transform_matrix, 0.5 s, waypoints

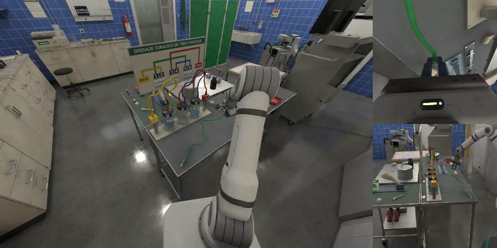R 663 -253 121, 33 -17 -93, 94 17 30, 14. Base. Camera 5 139 700, 72 -10 -69, -14 -99 0
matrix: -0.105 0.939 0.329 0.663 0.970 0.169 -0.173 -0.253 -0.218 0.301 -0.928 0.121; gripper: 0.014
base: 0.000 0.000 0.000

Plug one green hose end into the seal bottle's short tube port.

matrix: 0.264 0.875 0.405 0.718 0.919 -0.356 0.168 -0.148 0.291 0.328 -0.899 0.177; gripper: 0.000
